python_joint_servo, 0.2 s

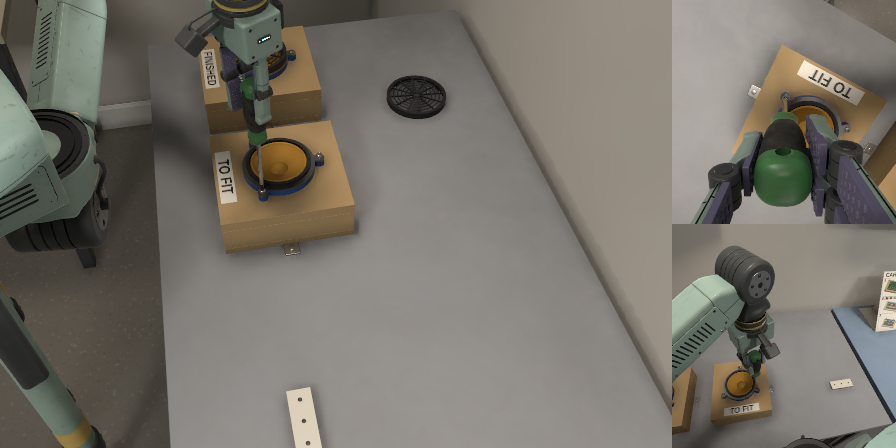R joints -57 112 45 120 45 112 98, 492 -61 258, 0 0 -100, 1 100 0, 31. Torso joints 618. Base. Camera 123 -688 873, 40 50 -77, 78 -63 0
arm.servo_j([-0.987, 1.953, 0.778, 2.103, 0.781, 1.957, 1.713])
arm.gripper.move(0.031)
torso.move(0.618)
base.move(0.000, 0.000, 0.000)

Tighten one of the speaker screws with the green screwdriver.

arm.servo_j([-0.972, 1.939, 0.775, 2.105, 0.785, 1.969, 2.192])
arm.gripper.move(0.018)
